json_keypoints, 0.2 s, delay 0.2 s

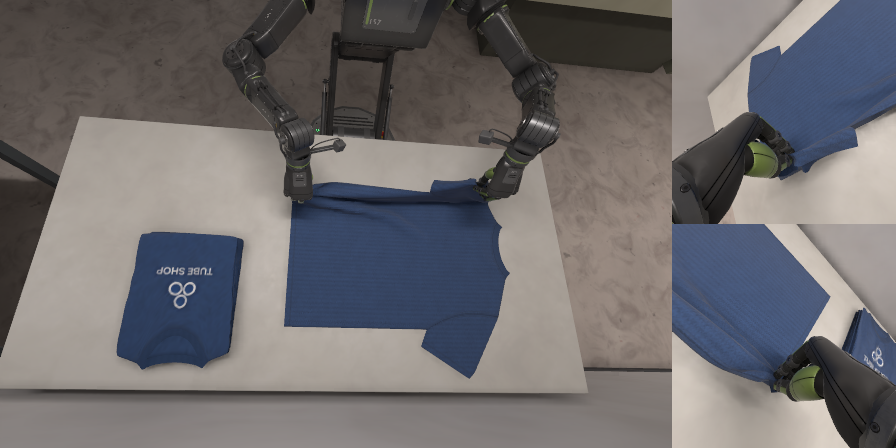R 571 -232 892, -30 -2 -95, 95 8 -30, 0, tips 15 38 126, 22 52 126, 4 53 127, -12 48 122, -28 49 110. L 575 254 984, -31 1 -95, -95 2 31, 0, tips 13 -42 124, 22 -50 126, 5 -52 126, -12 -47 122, -27 -49 109. Base. Camera 949 -217 1740, -31 9 -95, -1 100 10
{"right": {"points": [607.5, -228.9, 1006.5, 561.7, -232.4, 895.2, 580.7, -230.8, 889.1], "thumb": [15.0, 38.2, 125.7], "index": [22.3, 52.2, 126.3], "middle": [4.0, 52.7, 126.7], "ring": [-12.5, 47.6, 122.1], "little": [-28.0, 48.7, 109.5]}, "left": {"points": [612.7, 253.7, 1097.6, 565.5, 254.7, 986.9, 584.5, 254.3, 980.6], "thumb": [13.4, -41.9, 124.1], "index": [22.1, -50.4, 125.7], "middle": [4.6, -52.2, 125.5], "ring": [-12.4, -46.9, 122.0], "little": [-27.2, -48.9, 109.5]}, "base": [0.0, 0.0, 0.000]}

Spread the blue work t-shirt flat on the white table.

{"right": {"points": [606.2, -229.8, 1006.6, 560.7, -233.5, 895.2, 579.7, -231.8, 889.2], "thumb": [19.6, 75.1, 108.0], "index": [19.5, 32.8, 117.7], "middle": [4.8, 40.7, 120.4], "ring": [-12.5, 47.5, 122.0], "little": [-27.9, 48.6, 109.5]}, "left": {"points": [611.4, 254.1, 1097.6, 564.1, 255.0, 986.9, 583.2, 254.7, 980.6], "thumb": [18.9, -72.9, 108.3], "index": [18.9, -32.0, 116.8], "middle": [4.7, -42.7, 121.0], "ring": [-12.5, -46.8, 122.0], "little": [-27.1, -48.8, 109.5]}, "base": [0.5, 0.0, 0.000]}
